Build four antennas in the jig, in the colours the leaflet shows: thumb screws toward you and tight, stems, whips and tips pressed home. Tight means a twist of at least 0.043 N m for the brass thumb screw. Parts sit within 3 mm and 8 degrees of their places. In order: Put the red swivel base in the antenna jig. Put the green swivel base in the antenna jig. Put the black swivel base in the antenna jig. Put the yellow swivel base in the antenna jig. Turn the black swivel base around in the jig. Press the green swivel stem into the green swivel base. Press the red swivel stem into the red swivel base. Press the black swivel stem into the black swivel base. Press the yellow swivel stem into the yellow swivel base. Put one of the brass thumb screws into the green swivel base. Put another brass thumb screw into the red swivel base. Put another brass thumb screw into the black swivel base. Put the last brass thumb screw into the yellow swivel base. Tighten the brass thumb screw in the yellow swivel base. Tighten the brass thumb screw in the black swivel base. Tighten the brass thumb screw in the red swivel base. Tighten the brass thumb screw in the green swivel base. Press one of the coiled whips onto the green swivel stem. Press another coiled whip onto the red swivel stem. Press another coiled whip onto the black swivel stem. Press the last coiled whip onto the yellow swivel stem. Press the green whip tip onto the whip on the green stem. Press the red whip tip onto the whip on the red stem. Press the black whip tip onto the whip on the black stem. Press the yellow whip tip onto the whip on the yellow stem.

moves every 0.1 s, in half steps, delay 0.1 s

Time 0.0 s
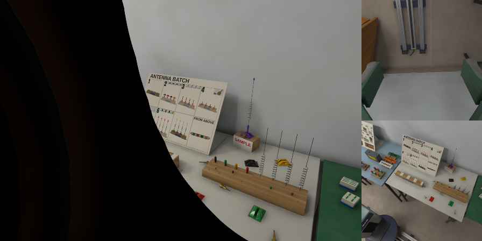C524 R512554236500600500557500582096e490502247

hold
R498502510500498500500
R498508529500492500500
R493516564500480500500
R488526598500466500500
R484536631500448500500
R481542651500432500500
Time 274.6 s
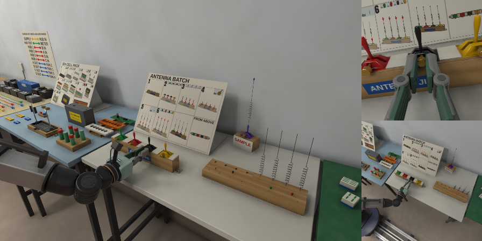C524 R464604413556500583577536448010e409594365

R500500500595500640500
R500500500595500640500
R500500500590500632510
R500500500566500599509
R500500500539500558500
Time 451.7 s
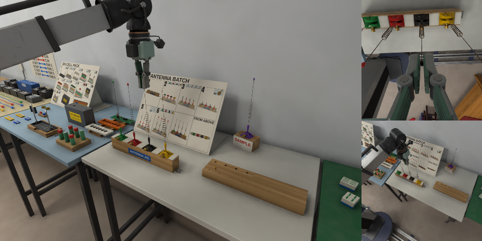C524 R469543421500600500582500443004e449493407

hold
hold
R500502500500500500513
hold
hold
hold
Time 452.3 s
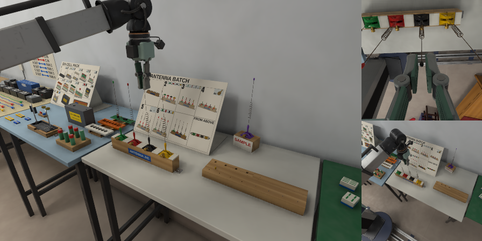C524 R469544421500600500582500443018e449494407

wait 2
R500484500
R500464500500500500505
R503442493
R507430483
R512448464
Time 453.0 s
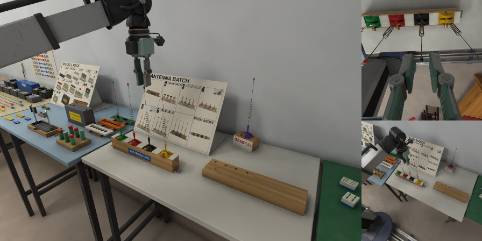C524 R469540421500600500582500443024e449490407

R519478445
R535528426
R554566416
R576594416
R592608424
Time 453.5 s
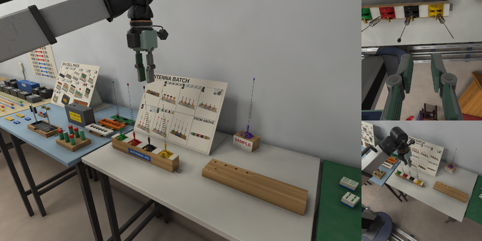C524 R475539409500600500582500443024e456491395

R603614433
R611616440
R615616446
R619616454
R621614464
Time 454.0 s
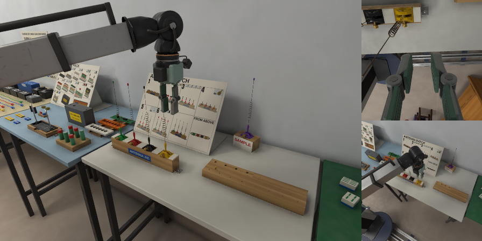C524 R495561396500600500582501443024e475510386

R626612474
R628610492
R626608506
R606614515
R580618516
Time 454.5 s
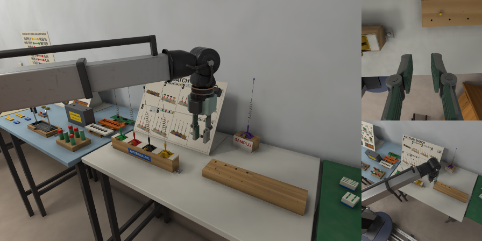C524 R519583393500600500582500443024e498529386

R548604510
R526580506
R510548502
hold
R500510500
